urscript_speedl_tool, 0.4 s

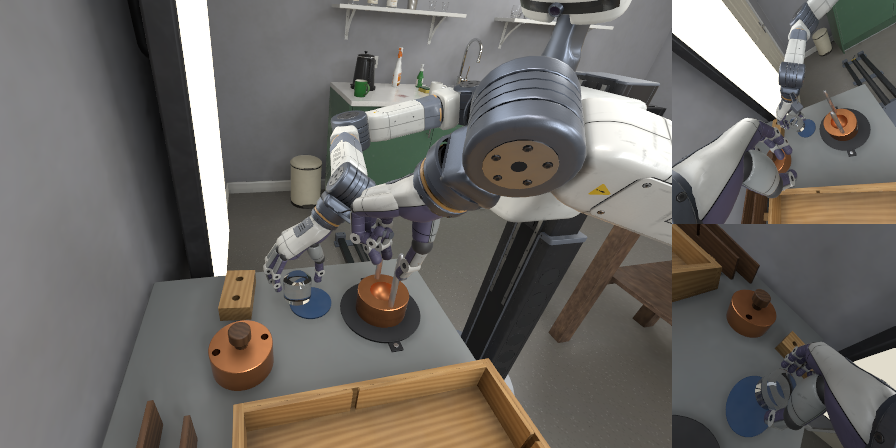R -47 469 513, 0 100 0, -94 0 -33, 68, tips 15 5 125, 21 88 125, 4 88 125, -12 89 122, -27 91 108. L 86 254 322, 0 100 0, 55 0 -84, 22, tips 15 -28 124, 23 -65 125, 6 -65 125, -10 -40 66, -22 -39 59. Camera 529, 4 54 84, 100 -7 0

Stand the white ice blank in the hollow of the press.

speedl(in_tool([0.000, 0.000, 0.007, 0.00, 0.00, 0.00]), a=5) # right
rq_move(83) # right
set_thumb([0.000, 0.008, 0.000]) # right
set_index([0.000, -0.011, 0.000]) # right
set_middle([0.000, -0.008, 0.000]) # right
set_ring([0.000, -0.010, 0.000]) # right
set_little([0.000, -0.016, 0.001]) # right
speedl(in_tool([0.000, 0.000, 0.000, 0.00, 0.00, 0.00]), a=5) # left
rq_move(197) # left
set_thumb([0.000, 0.000, 0.000]) # left
set_index([0.000, 0.000, 0.000]) # left
set_middle([0.000, 0.000, 0.000]) # left
set_ring([0.000, 0.000, 0.000]) # left
set_little([0.000, 0.000, 0.000]) # left
